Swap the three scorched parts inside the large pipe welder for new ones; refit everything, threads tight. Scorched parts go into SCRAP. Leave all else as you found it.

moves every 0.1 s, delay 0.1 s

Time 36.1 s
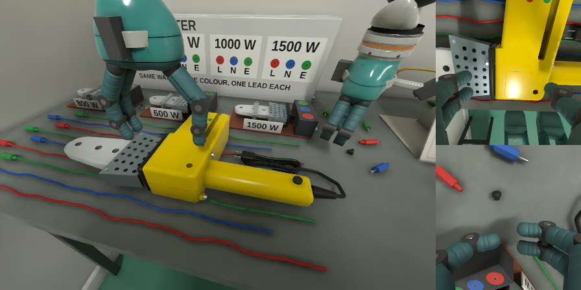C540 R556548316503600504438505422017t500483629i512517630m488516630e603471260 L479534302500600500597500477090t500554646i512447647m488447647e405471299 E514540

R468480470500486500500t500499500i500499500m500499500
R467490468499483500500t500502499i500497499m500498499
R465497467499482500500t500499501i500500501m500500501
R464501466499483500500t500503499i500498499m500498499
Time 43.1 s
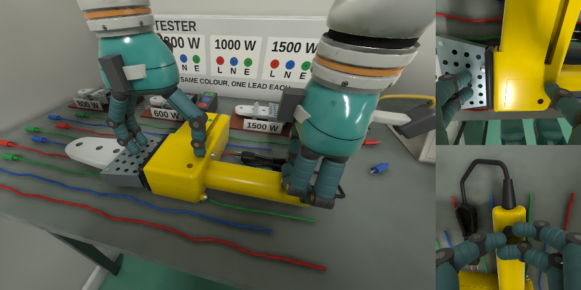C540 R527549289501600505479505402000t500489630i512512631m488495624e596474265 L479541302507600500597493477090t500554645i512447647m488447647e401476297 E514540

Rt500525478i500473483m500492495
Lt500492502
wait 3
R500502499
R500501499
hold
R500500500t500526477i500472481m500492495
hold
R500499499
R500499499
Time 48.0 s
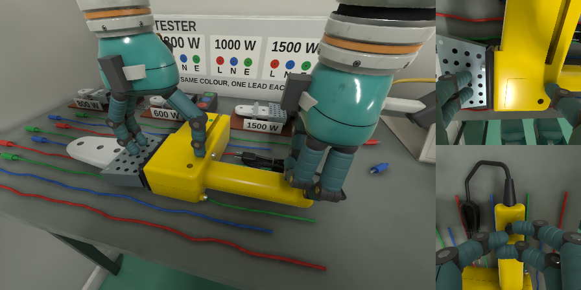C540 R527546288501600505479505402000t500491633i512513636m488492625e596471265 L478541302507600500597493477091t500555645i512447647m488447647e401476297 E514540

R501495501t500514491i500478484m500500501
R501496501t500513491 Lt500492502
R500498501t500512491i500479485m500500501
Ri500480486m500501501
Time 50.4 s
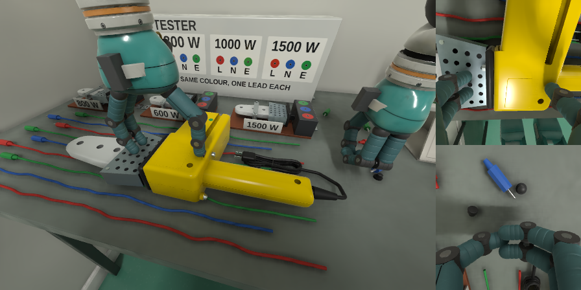C540 R561556306501600505479505402000t500493633i512498625m488497625e611473253 L479541302507600500597493477090t500555646i512447647m488447647e401476297 E514540

hold
hold
hold
hold
hold
hold
Lt500493502
hold
hold
hold
hold
Lt500492501
hold
hold
hold
hold
Lt500492502
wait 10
Lt500491503
hold
hold
Lt500491502
hold
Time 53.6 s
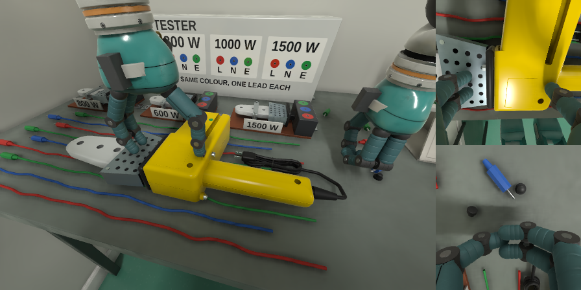C540 R561556306501600505479505402000t500493633i512498625m488497625e611473253 L479541302507600500597493477090t500555646i512447647m488447647e400476297 E514540

hold
hold
hold
Lt500492501
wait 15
R500490501
R500479501
R500476501
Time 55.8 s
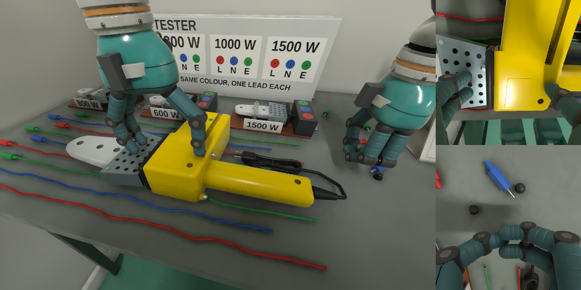C540 R561550306501600505479505402000t500493633i512498625m488497625e611471253 L479541302507600500597493477090t500555646i512447647m488447647e401476297 E514540

R500481501
R500489501
R500497501
hold
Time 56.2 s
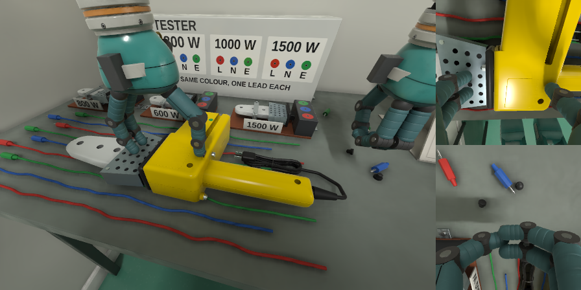C540 R561546306501600505479505402000t500493633i512498625m488497625e612468253 L478541302507600500597493477091t500555646i512447647m488447647e401476297 E514540

Lt500493502
hold
Rt500500499i500508507m500508505
Rt500488508i500518516m500522517
Rt500464516i500540525m500544525
Rt500443514i500560520m500562522 Lt500492501
Rt500448506i500553508m500552508
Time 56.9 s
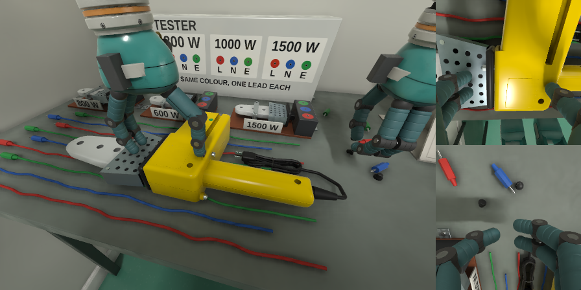C540 R561546306501600505479505402075t500452650i512543651m488545651e612468253 L478541302507600500597493477091t500555645i512447647m488447647e400476297 E514540

Rt500466498i500535499m500535498
Ri500519496m500518496
Rt500492498i500512497m500512497
hold
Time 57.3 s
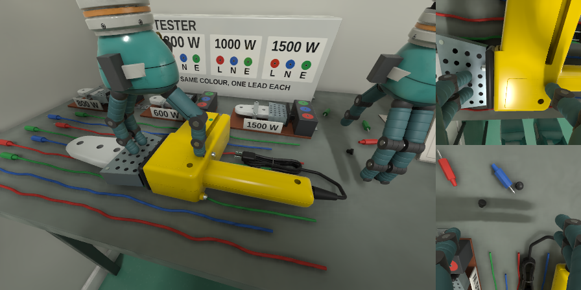C540 R561546306501600505479505402125t500428647i512569648m488570647e612468253 L478541302507600500597493477091t500555645i512447647m488447647e401476297 E514540

Rt500496499 Lt500492502
R501500501t500500499i500499500m500499500
R507492499500502500500t500510500i500490500m500489500
R515481496500505500500t500512500i500489500m500488500
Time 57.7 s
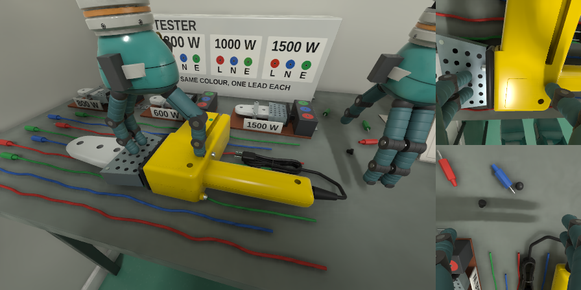C540 R562545306501600505477505403126t500428646i512570647m488570647e613467252 L478541302507600500597493477091t500555645i512447647m488447647e401476297 E514540

R522471492500507500500t500511499i500490499m500489499e514478482
R527464491500508501500t500508499i500490499m500490499
R530460490499509501500t500506500i500489500m500489500
R531461490499509501500t500506500i500488500m500488500
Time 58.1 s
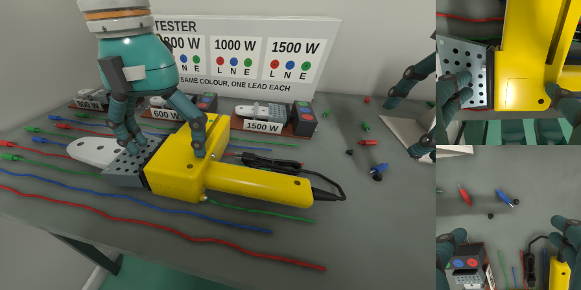C540 R575530300501600505465505406099t500441646i512556647m488556646e621458240 L480542300507600500597493476091t500555645i512447647m488447647e402476295 E514540

R531460491499509500500t500506500i500488500m500487500
R530460490499510500500t500507500i500489500m500488500
R530460490499510500500t500508500i500495500m500495500 Lt500491503
R531461490499509501500t500508500i500495500m500495500
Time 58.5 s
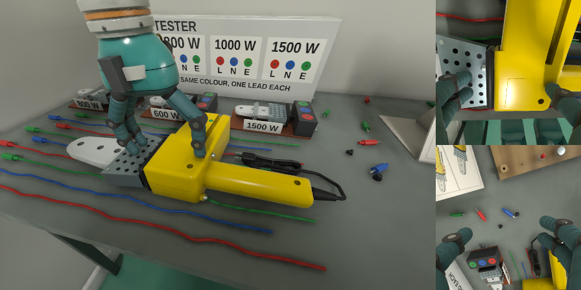C540 R590509294501600504450504413077t500449646i512544647m488543646e626449229 L480542301507600500597493476091t500555646i512447647m488447647e402476295 E514540

R533465490499510501500t500509500i500496500
R536470489500511500500t500501500i500499500m500499500 Lt500491502
R535478489500513500500t500501500i500496500m500495500
R534487490499516501500t500502500i500499500m500499500
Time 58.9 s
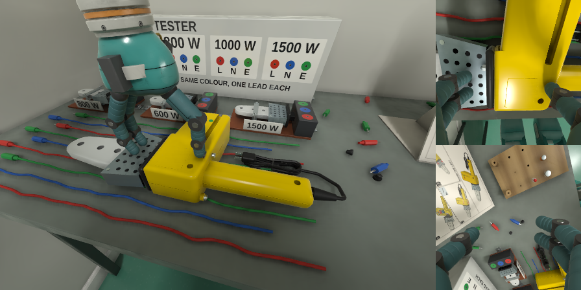C540 R604498289501600504437504422070t500454646i512541647m488540646e629444218 L480542301507600500597493476090t500555646i512447647m488447647e402476295 E514540

R534494490499518501500t500504500 Lt500491501
R535499489499518501500t500504500
R536501489499518501500t500503500i500497500m500498500
R536501489499518500500t500501500i500499500m500501500 Lt500492501
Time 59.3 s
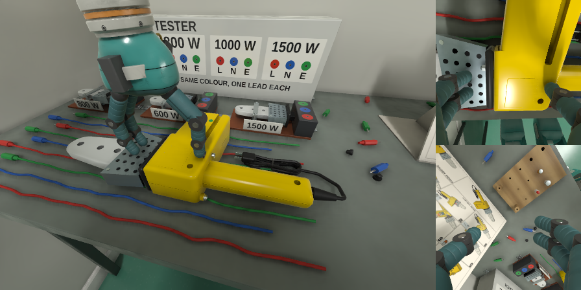C540 R619496284500600503419502442065t500458646i512540647m488539646e631443209 L480542300507600500597493476090t500554646i512447647m488447647e402476295 E514540

R536501489499518500500t500501500i500500499
R536501489499518500500i500501500
R535501488500518501500
R536501488500518501500
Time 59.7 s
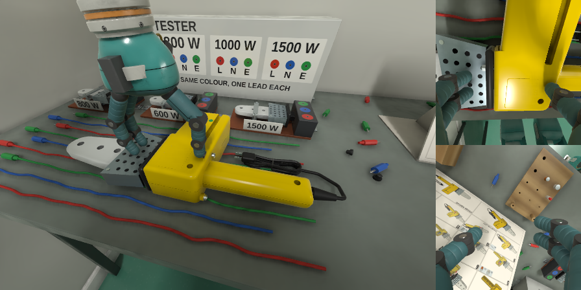C540 R636496277500600502405500470065t500458646i512540647m488540646e632443203 L480542301507600500597493476090t500555645i512447647m488447647e402476295 E514540

R536501489499517500500
R536501489499517500500e500496494
R540501487499517500500
R545500486500516500500
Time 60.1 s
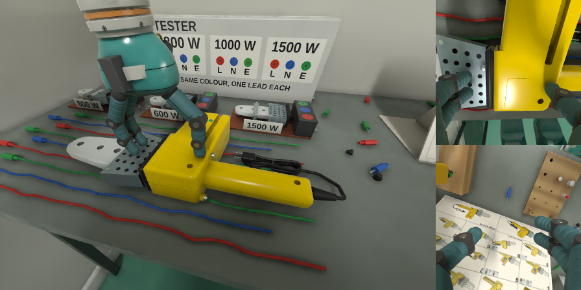C540 R651496272500600501400500493065t500458646i512540647m488540646e632442200 L480542301507600500597493476091t500555645i512447647m488447647e402476296 E514540

R548501484499516500500 Lt500492502
R549501484499515500500
R548501484499515500500
R548501484499515499500
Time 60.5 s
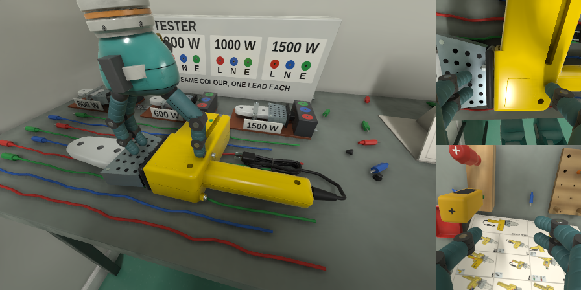C540 R671496267499600501401499516065t500458646i512540647m488540646e631444204 L478541302507600500597493477091t500555645i512447647m488447647e401476297 E514540

R541501487499512499500
R532501491500509500500
R519501495500506500500
hold
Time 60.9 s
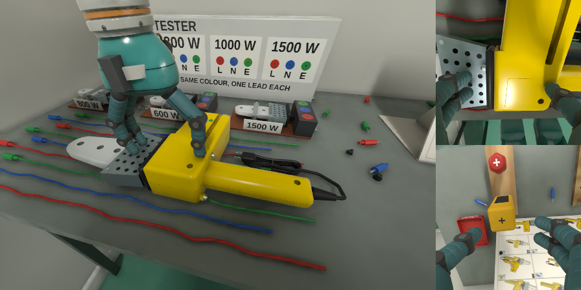C540 R685496262499600501405499531065t500458646i512540647m488540646e630446212 L478541302507600500597493477091t500555645i512447647m488447647e401476297 E514540

hold
hold
R501501501
R501502501499499499500
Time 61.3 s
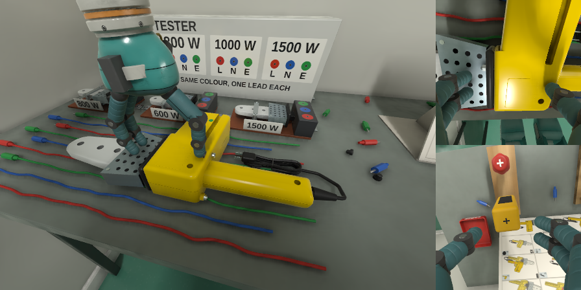C540 R685496262499600501405499531065t500458646i512540647m488540646e630446212 L478541302507600500597493477091t500555645i512447647m488447647e401476297 E514540

R501506499498496499500
R500512498498494500500t500505500i500496500m500496500
R500520499499495501500t500504500i500497500m500497500 Lt500491502
R501525500t500501500i500499500m500499500
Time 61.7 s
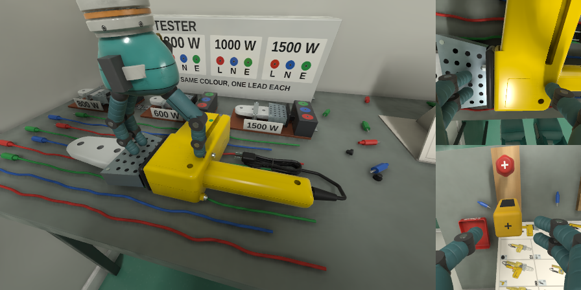C540 R685501261500600498403500525060t500461646i512538647m488538646e631448211 L478541302507600500597493477091t500555645i512447647m488447647e401476297 E514540

R501527501500499500500t500503500i500498500m500498500
R500528502t500508498i500494499m500494499
R500527502t500502500i500499500m500499500
R500524502t500499500
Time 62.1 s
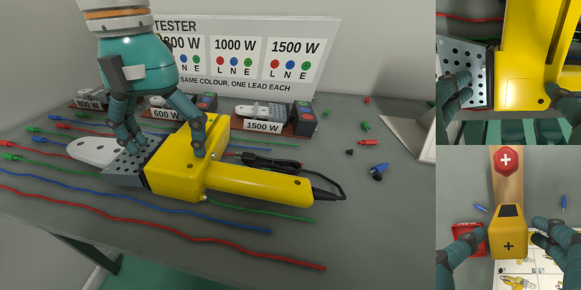C540 R685514261500600498403500524052t500466645i512535646m488535646e632452210 L478541302507600500597493477091t500555646i512447647m488447647e401476297 E514540

R501518501m500502501
R500511501i500501500
R500505501
hold
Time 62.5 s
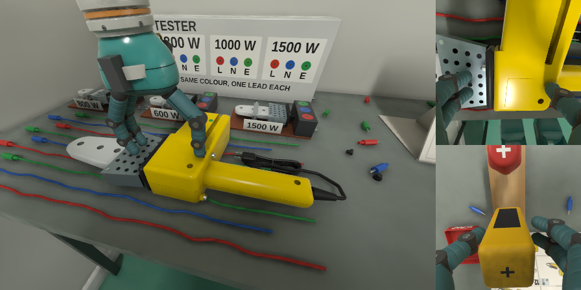C540 R685518261500600498403500524056t500463646i512536647m488536647e632453210 L478541302507600500597493477091t500555646i512447647m488447647e401476297 E514540

hold
Rt500502500i500498500m500498500
Rt500505500i500495500m500495500
Rm500495500
Rt500505500i500495500m500495500
Rt500505500i500495500m500494500
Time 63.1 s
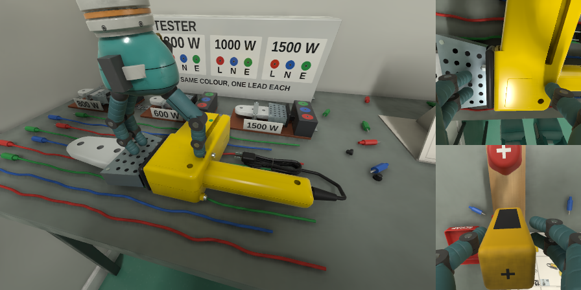C540 R685518260500600499403500524047t500468646i512532647m488532647e632453210 L479541302507600500597493477091t500555646i512447647m488447647e401476297 E514540

Rt500505500i500495500m500494500
Rt500505500i500495500m500494500
Rt500505500i500495500m500498500
Rt500503499i500498499m500497499
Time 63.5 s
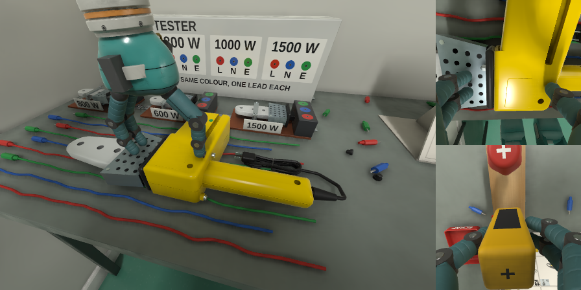C540 R685518260500600499403500524039t500472646i512528647m488528647e632453210 L479541302507600500597493477091t500555646i512447647m488447647e401476297 E514540

Rt500520493i500485496m500484495
Rt500535483i500473490m500471489 Lt500491502
Rt500542476i500466486m500465485
Rt500541477
Ri500466486m500465485
hold
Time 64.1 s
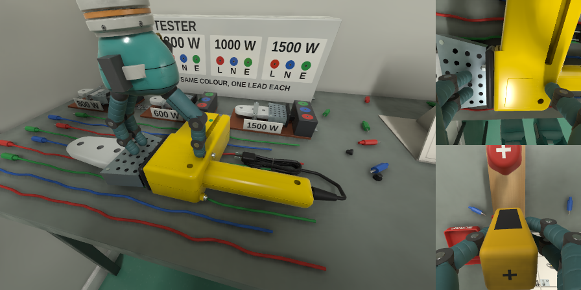C540 R685518260500600499403500524035t500475644i512527646m488527646e632454210 L479541302507600500597493477091t500555646i512447647m488447647e401476297 E514540

hold
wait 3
R501499502
hold
R500499501
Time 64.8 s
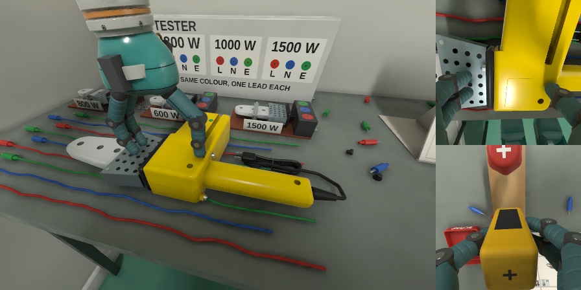C540 R685518261499600499403500524035t500475644i512527646m488527646e632454210 L478541302507600500597493477091t500555646i512447647m488447647e401476297 E514540

hold
hold
R501495501
R500490501
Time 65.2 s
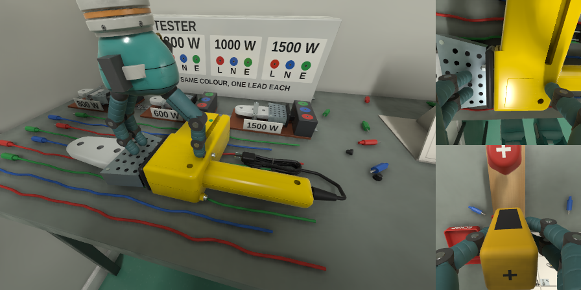C540 R685518261499600498403500524035t500475644i512527646m488527646e632453210 L478541302507600500597493477090t500555646i512447647m488447647e401476297 E514540

R500484501
R500477501
R500472501
R500469501
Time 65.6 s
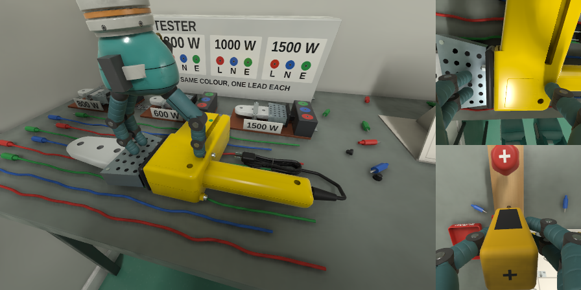C540 R685508260500600499403500524035t500475644i512527646m488527646e631450210 L478541302507600500597493477090t500555646i512447647m488447647e401476297 E514540

R500470501
R500473501
R500483502
R500493502
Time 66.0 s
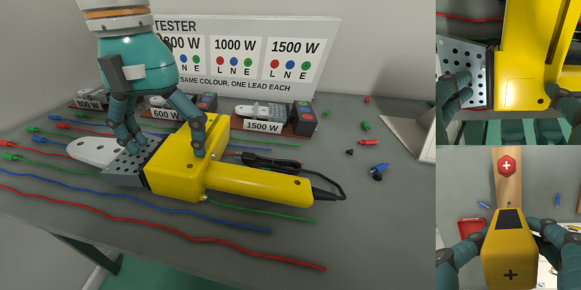C540 R685497260500600499403500524035t500475644i512527646m488527646e630447212 L478541302507600500597493477090t500555646i512447647m488447647e401476297 E514540

hold
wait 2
Lt500492501
R500501501
hold
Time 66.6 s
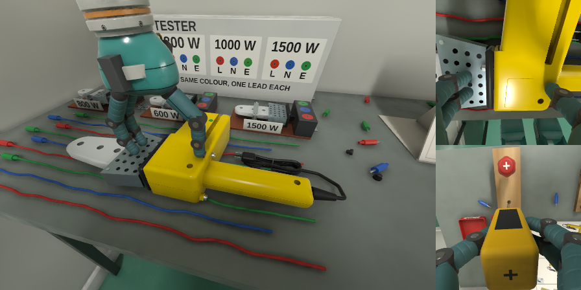C540 R685497261500600499403500524035t500475644i512527646m488527646e630447212 L479541302507600500597493477090t500555645i512447647m488447647e401476297 E514540

hold
Lt500500501
Lt500501501i500498500m500498500
Lt500507502i500492501m500492501
Lt500512502i500485501m500485501
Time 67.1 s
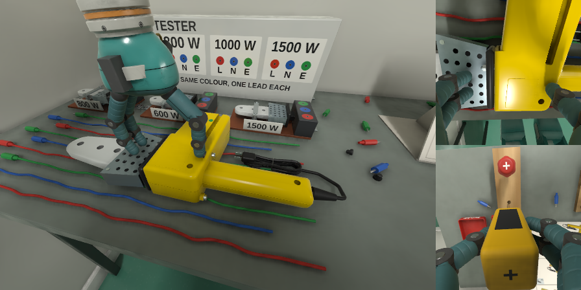C540 R685497261500600499403500524035t500475644i512527646m488527646e630447212 L478541302507600500597493477095t500557645i512445647m488445647e400476297 E514540

Rt500539479i500465485 Lt500517501i500482500m500482500
Lt500514500i500486499m500486499
Lm500493499
Lt500505499
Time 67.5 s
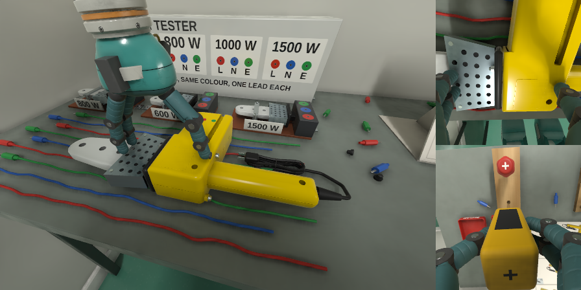C540 R685497261500600498403500524035t500475644i512527646m488527646e631447212 L478542302507600499597493477126t500574645i512427647m488427647e401476296 E514540

hold
Lt500497502
Lt500493504
Lt500491504
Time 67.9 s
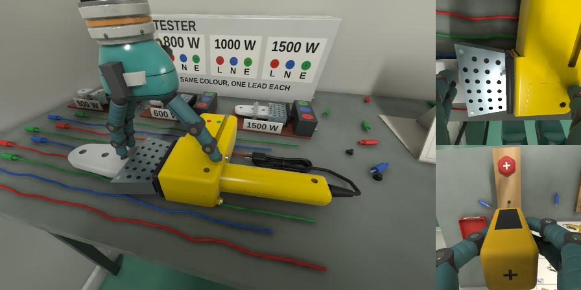C540 R685497261500600499403500524035t500475644i512527646m488527646e630447212 L478543302506600500597495477126t500583642i512425647m488426647e401476297 E514540

R490501503500503502500 Lt500489505
R476501506500506506500 Lt500488505
R464501509501509509500 Lt500487506
R456501511501512511500e501494486 Lt500486506
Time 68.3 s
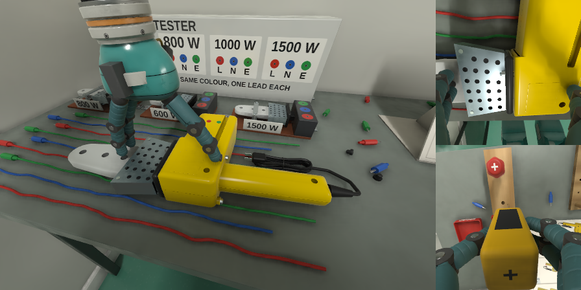C540 R678497262494600499405495530035t500475644i512527646m488527646e631446207 L478543301506600500597494477126t500581643i512425647m488426647e401476297 E514540

R451502512500513513500e500494488 Lt500485506
R450503512500513513500 Lt500484506
R451504512499513513500 Lt500483507
R452505512498512513500 Lt500483507
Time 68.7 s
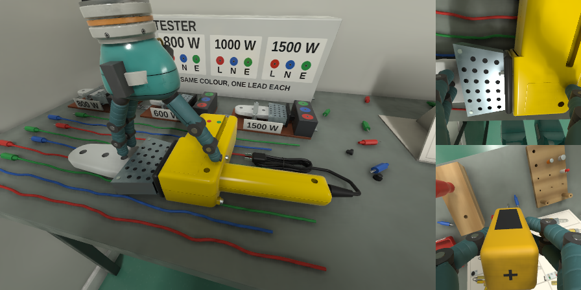C540 R656498267477597502415479548035t500475644i512527646m488527646e631444202 L478543301506600500597494477126t500579643i512425647m488426647e401476297 E514540

R459505511498512513500 Lt500482507
R468506509498512514500
R473507507497512514500 Lt500481507
R475508507497512514500
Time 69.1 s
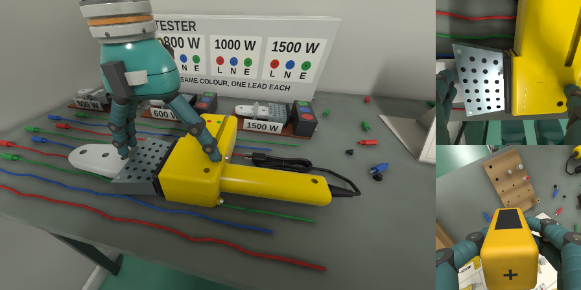C540 R637501271457590505433464565035t500475644i512527646m488527646e631445201 L479543301506600500597494477126t500578644i512425647m488426647e401476297 E514540

R475509507496512514500 Lt500480507
R474510507495511513500
R473510507495511513500 Lt500479506
R473511507495511514500
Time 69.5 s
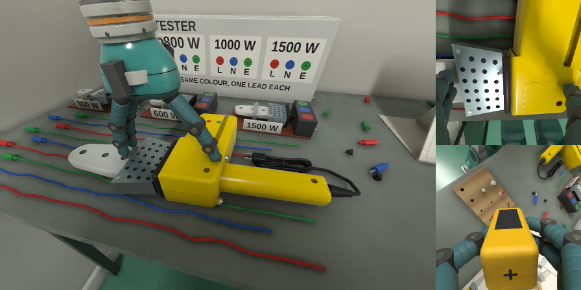C540 R625506274441580509454458578035t500475644i512527646m488527646e632448201 L479542301507600500597493477126t500578645i512425647m488426647e401476297 E514540

R472512507494510514500 L495512499t500479506
R472512508493509514500 Lt500479507
R471512508493509514500 Lt500478507
R470514507493509514500e501507506
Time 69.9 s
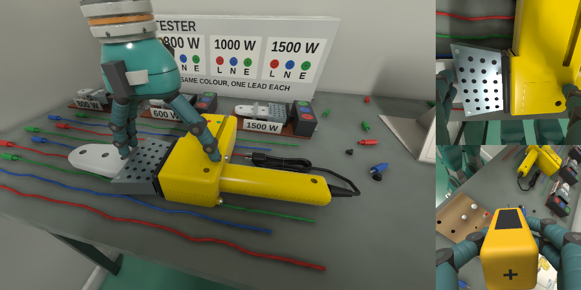C540 R614510277428569511473458587035t500475644i512527646m488527646e632451203 L479542301507600500597493476126t500577645i512425647m488426647e401476297 E514540

R470515507492508514500e500506507
R469515508492507513500 Lt500477507
R467516508491507513500
R464518508491507514500
